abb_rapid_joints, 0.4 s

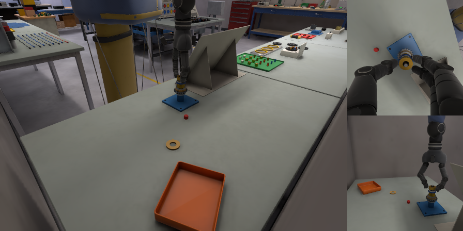R joints 108 -16 129 128 53 -5 43, 521 -438 130, -1 0 -100, -54 84 1, 36, tips 0 -30 176, 15 28 178, -15 29 178. Torso joints 845. Base. Camera 772 -1141 425, -31 77 -55, 93 38 0
MoveAbsJ [108.4,-15.8,129.0,128.5,52.7,-5.1,42.6], vmax, fine, tool0;
g_MoveTo 35.6;
Set_thumb [0.0,-29.5,176.3];
Set_index [15.2,28.4,178.4];
Set_middle [-15.2,28.7,177.9];
Set_torso [845.2];
Set_base [0.0,0.0,0.0];

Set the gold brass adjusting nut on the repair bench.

MoveAbsJ [110.1,-14.2,131.5,128.9,49.7,-5.3,88.3], vmax, fine, tool0;
g_MoveTo 36.1;
Set_thumb [0.0,-29.6,176.2];
Set_index [15.2,28.6,178.6];
Set_middle [-15.2,28.8,177.8];
Set_torso [846.7];
